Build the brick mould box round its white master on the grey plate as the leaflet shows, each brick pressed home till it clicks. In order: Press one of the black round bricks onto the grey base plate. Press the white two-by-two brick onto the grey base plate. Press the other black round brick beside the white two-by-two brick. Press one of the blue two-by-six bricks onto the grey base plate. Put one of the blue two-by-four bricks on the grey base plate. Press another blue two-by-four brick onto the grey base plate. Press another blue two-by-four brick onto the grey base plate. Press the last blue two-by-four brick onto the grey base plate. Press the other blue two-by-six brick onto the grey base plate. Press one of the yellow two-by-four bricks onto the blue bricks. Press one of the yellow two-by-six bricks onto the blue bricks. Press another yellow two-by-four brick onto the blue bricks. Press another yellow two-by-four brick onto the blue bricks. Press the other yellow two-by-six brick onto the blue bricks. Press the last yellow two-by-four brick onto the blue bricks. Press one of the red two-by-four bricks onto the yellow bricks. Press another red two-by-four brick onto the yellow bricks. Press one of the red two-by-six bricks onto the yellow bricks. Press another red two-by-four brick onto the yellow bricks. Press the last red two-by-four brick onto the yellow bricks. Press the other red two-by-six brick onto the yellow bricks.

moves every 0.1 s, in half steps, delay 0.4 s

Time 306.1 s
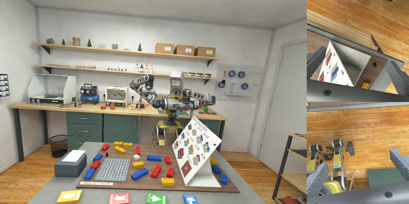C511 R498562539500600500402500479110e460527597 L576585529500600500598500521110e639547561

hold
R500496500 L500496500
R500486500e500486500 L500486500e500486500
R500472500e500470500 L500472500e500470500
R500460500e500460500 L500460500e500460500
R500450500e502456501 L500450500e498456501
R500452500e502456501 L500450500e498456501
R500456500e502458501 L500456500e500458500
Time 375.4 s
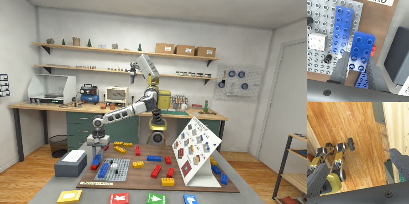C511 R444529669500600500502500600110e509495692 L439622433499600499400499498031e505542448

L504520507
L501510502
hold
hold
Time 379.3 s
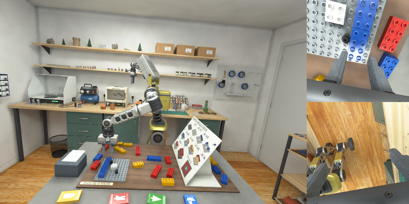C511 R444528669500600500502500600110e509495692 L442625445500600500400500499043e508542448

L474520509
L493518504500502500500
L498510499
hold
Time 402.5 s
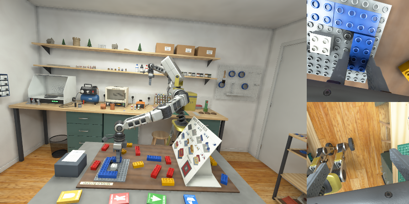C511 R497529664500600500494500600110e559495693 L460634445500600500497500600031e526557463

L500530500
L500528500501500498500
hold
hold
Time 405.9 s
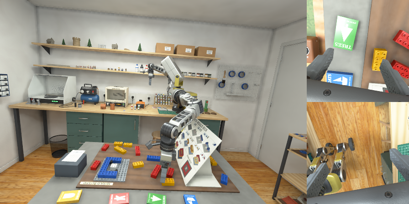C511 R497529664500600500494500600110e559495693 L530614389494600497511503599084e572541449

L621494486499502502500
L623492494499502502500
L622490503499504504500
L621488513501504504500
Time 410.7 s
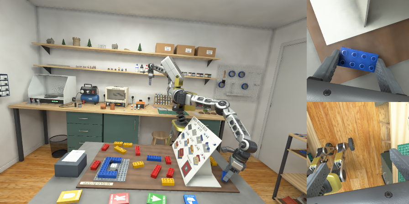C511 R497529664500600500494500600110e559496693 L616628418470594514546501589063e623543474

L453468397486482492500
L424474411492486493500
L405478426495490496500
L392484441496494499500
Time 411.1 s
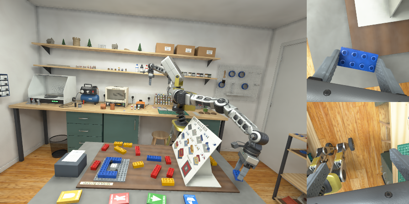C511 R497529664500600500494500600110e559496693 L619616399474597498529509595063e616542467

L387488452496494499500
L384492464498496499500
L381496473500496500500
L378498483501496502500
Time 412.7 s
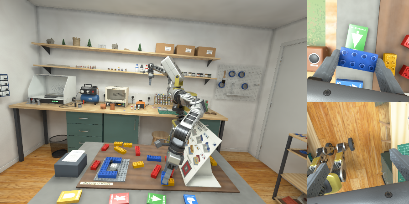C511 R497529664500600500494500600110e559496693 L519613388474596496511508599063e572542449

L394522563505492506500e451508504
L398526564505492506500
L403528561505492506500
L424534553503492505500
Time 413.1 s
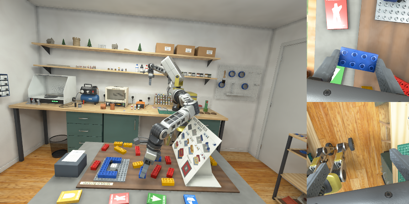C511 R497529664500600500494500600110e559496693 L495617400471596498507504600063e562545449

L444532540503492505500
L468526524501494502500
L486516511500496500500
L496508501
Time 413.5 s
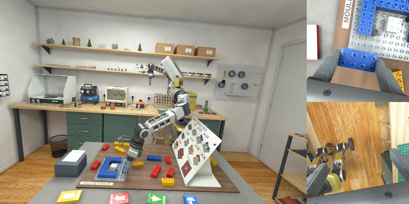C511 R496529664500600500494500600110e559495693 L474624414467594499500501600063e550548451

L500502500
hold
hold
L500500500
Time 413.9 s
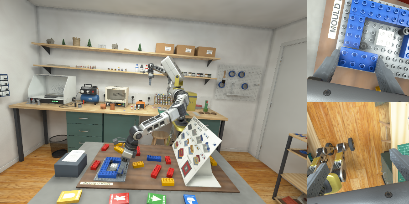C511 R497529664500600500494500600110e559495693 L470628417466594499497500600063e546550452

hold
L500502500
L500504500
L500510500
L502518501
L500520500
L499518498
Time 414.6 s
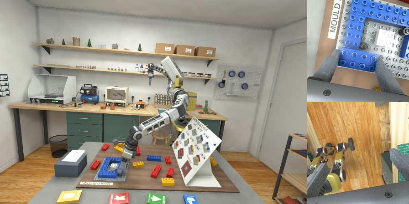C511 R497529664500600500494500600110e559495693 L470628417466594499497500600063e546550452

L498514499
L498510501
L500508500
L500510500
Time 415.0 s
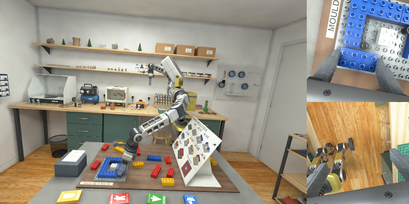C511 R497529664500600500494500600110e559495693 L470632417466594499497500600063e544552453

L500512500
L500516500
L500522500501500498500
L500528500
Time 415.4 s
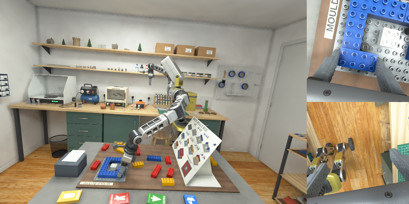C511 R497529664500600500494500600110e559495693 L469634417466594499497500600063e543553454

L500530500
L500530500
hold
hold
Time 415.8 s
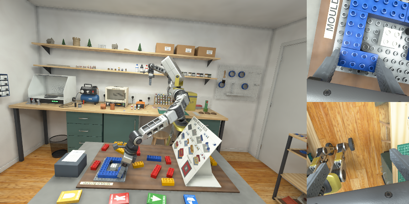C511 R497529664500600500494500600110e559495693 L469634417465594499497500600063e543554454

L500516500
L500508500
L500506500501500498500
L500502500500500500510
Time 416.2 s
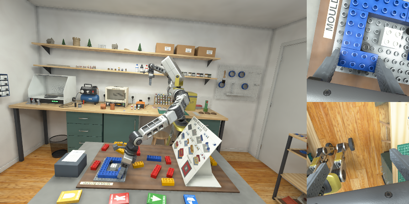C511 R497529665500600500494500600110e559495693 L469635417465594499497500600063e542555454

L500502500500500500507
hold
hold
hold
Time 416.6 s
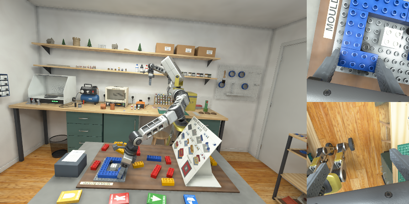C511 R497529664500600500494500600110e559496693 L469635417466594499497500600073e543554454

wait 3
L500480500
L501462502501500498500
L514454510500500494500
L529458523501502490500
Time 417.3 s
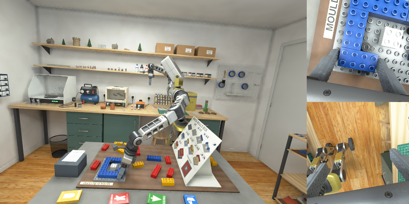C511 R497529664500600500494500600110e559495693 L469635417466594499497500600070e543554454

L550474544501502488500
L569494562500502485483
L580504574500502485500
L587508580501504484500
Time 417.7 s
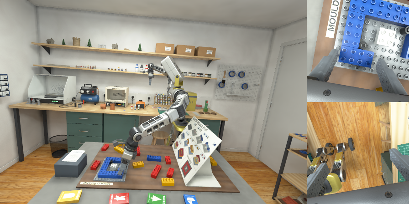C511 R497529664500600500494500600110e559495693 L471627419469595499497500600070e549548451

L590504583501504484500
L591500581503502482500
L589496580503502482500e557490504
L582496576501502484500e555494506
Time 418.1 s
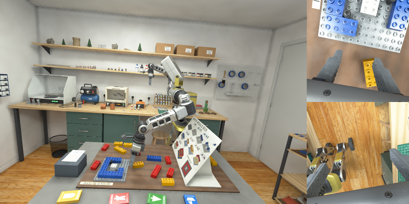C511 R497529664500600500494500600110e559495693 L487626433479598499499501600053e565544449

L567504562500502485500
L550512544501502488500
L529516523501502490500
L512514510502502494500
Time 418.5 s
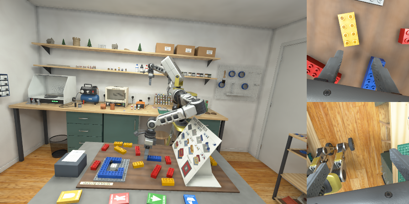C511 R497529664500600500494500600110e559496692 L506625451491600500501500600053e579541449

L503508503
L500502500501500498500
hold
hold
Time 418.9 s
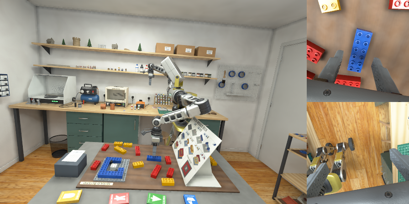C511 R497529664500600500494500600110e559496692 L516628459499600500502500600053e580541450

L500516500
L500532500
L500536500
L501532498
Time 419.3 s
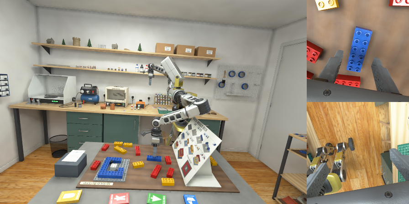C511 R497529664500600500494500600110e559496692 L516628459500600500502500600053e580541449

L500524500
L500514500
L500506500
hold
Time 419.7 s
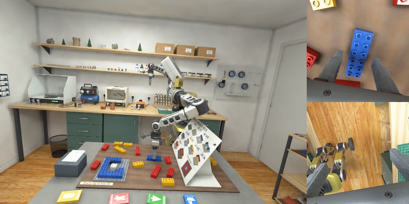C511 R497529664500600500494500600110e559496692 L516634459500600500503500600053e576542449

hold
L500500500500502500460
L500500500500502500460
L500500500500500500460
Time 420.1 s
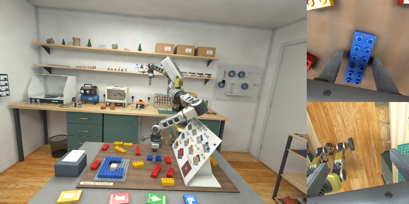C511 R497529664500600500494500600110e559496692 L516637459500600500502500600053e575543449

L500500500500500500469
hold
hold
hold
hold
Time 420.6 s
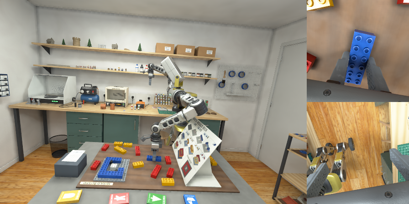C511 R497529664500600500494500600110e559496692 L516637459500600500503500600031e575543449

L500476500
L498452499500502500500
L491436495500518500500
L478432491500538500500
L456450479500550500500
L436476469500556500500
L425494465500560500500
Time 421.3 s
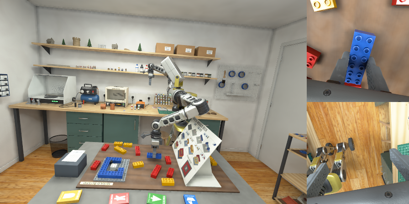C511 R497529664500600500494500600110e559496692 L515628458500600500509500600031e579541449

L421504464500560500500e425512499
L421504464500560500500e423508500
L425502465498562499500e426508505
L423496463498562501500e426508510
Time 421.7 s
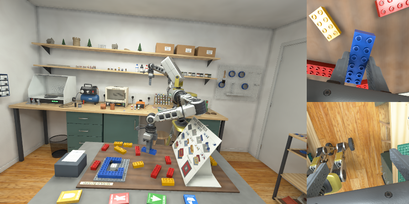C511 R497529664500600500494500600110e559496692 L502621452500600500549500587031e571543449

L421494462499560502500
L423500465500560500500
L432512468500560500500
L451526475499550502500
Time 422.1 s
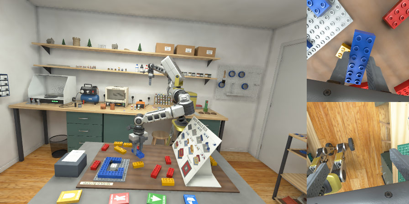C511 R497529664500600500494500600110e559496693 L485621444500600500583500556031e553545450

L473536486498540501500
L490530493498526501500
L497518497499512502500
L500508500500504500500
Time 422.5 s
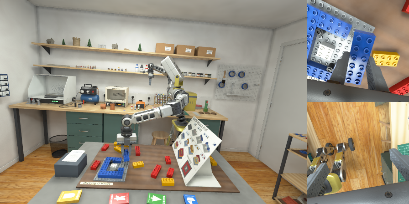C511 R496529664500600500494500600110e559496693 L470624438500600501599500516031e537549455

L500502500
hold
hold
L502504501
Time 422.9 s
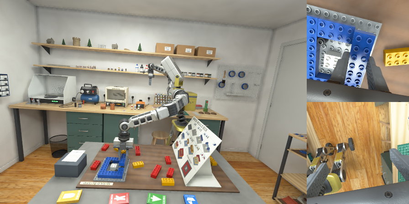C511 R497529664500600500494500600110e559496693 L469628437500600500600500503031e534551457

L503508503
L503514503
L502520501
L500520500
L499516498
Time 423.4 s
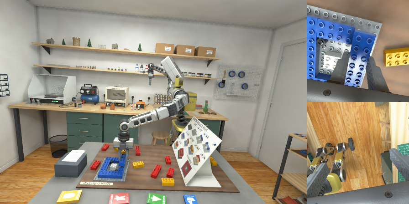C511 R497529664500600500494500600110e559496693 L469629437500600500600500504031e534551457

L499512498
L498508499
L498508499
L500510500
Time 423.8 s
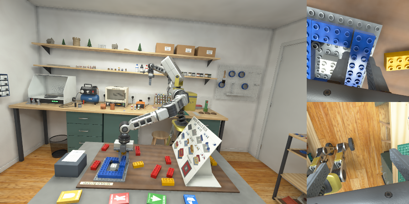C511 R497529664500600500494500600110e559496693 L469633437500600500600500504031e533553458

L500514500
L500520500
L500526500
L500532500
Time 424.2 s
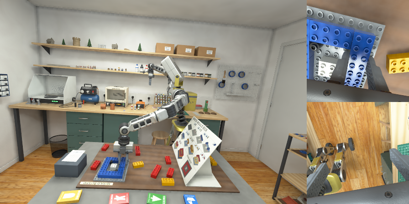C511 R497529664500600500494500600110e559495693 L469635437500600500600500504031e533554458

L502534501
hold
hold
L500534500
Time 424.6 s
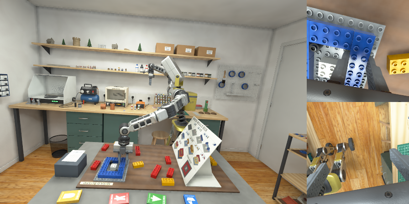C511 R497529665500600500494500600110e559495693 L469635437500600500600500504031e532554459

L500536500
L500538500
hold
L500534500
hold
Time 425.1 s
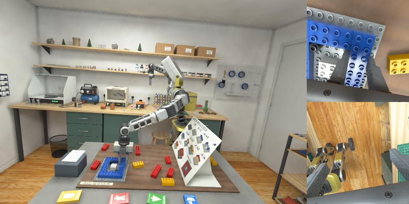C511 R497529665500600500494500600110e559496693 L469635437499600500600501504031e532555459

hold
L500520500
L500510500
L500504500
L500502500501502498510
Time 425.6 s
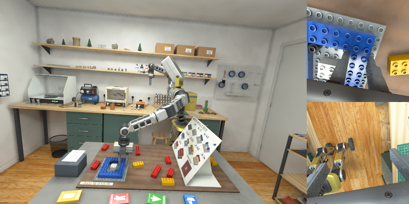C511 R497529665500600500494500600110e559496693 L469636437500600500600500504031e532555459

L500502500501502498507
hold
hold
hold
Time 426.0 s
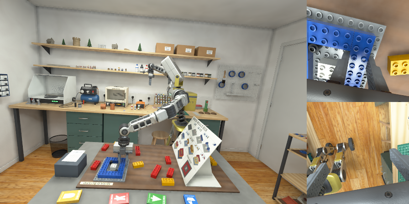C511 R497529664500600500494500600110e559496693 L469636437500600500600500503033e532554459

hold
L502478501
L501458504502494501500
L495450515506476500500
L488454534512460495515
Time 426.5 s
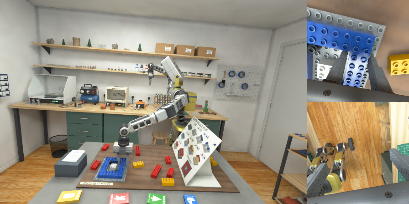C511 R497529664500600500494500600110e559495693 L469636437500600500600500503038e532554459

L481454559515452492500
L478452583515448490500e482480505
L480456594515446492500e496478501
L485462594514444496500
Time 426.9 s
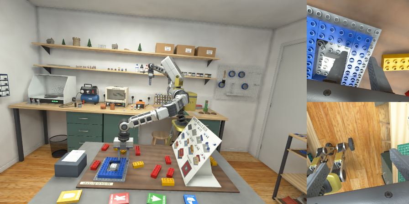C511 R497529664500600500494500600110e559495693 L468626441501600505598498520049e533551457

L492468589513442500500
L495472588512440503500
L496476584509440505500
L498484583504440507500
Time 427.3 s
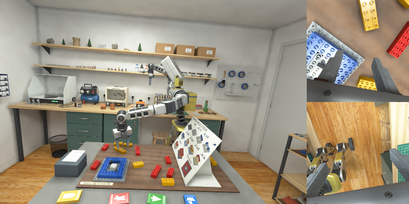C511 R497529664500600500494500600110e559495693 L464616460502599517582489556053e533546457

L501498582501438511500
L506516579499440512500
L509544569492446514500
L509566561487452517500
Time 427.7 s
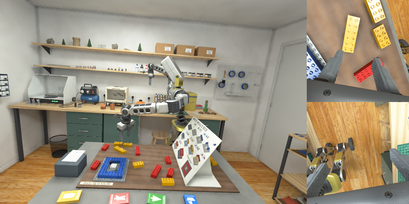C511 R497529664500600500494500600110e559495693 L463611479489597520549487586053e538545455

L506566542490458514500
L503554518495466511500e478516512
L501534504498476508500
L500514500499486504500
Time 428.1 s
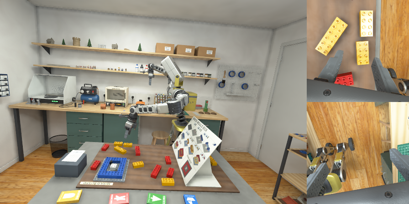C511 R497529664500600500494500600110e559495693 L464620495472596506512497599053e538547455

L500504500499494502500
hold
L500500500
hold
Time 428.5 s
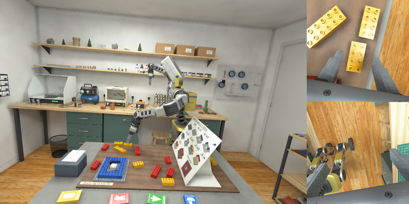C511 R497529664500600500494500600110e559495693 L465628498466594498493500600053e536550456

L501504498
L501516498
L501528498
L500534500
L500534500
